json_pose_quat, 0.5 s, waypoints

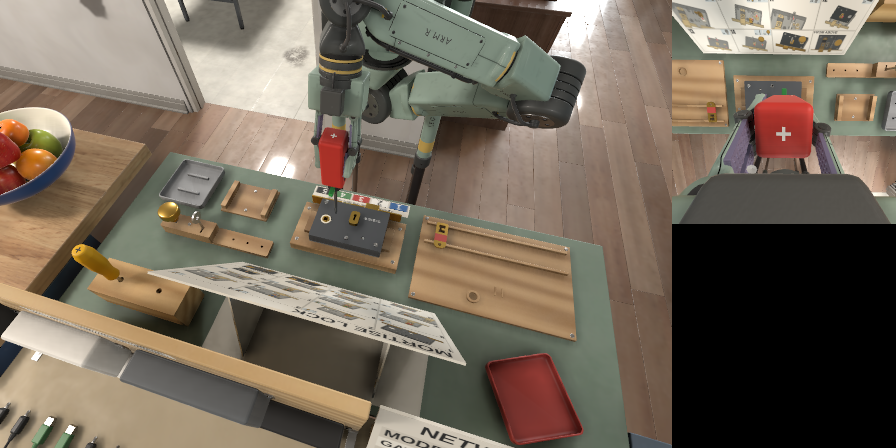R 529 -21 239, 29 0 -96, 1 -100 0, 41. Base. Camera 931 109 687, -51 -17 -84, -28 96 -2
{"arm": {"position": [0.529, -0.021, 0.239], "rotation": [0.002, -0.989, -0.002, -0.147], "gripper": 0.041}, "base": [0.000, 0.000, 0.000]}

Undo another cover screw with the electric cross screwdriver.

{"arm": {"position": [0.567, 0.011, 0.230], "rotation": [0.002, -0.989, -0.003, -0.150], "gripper": 0.030}}
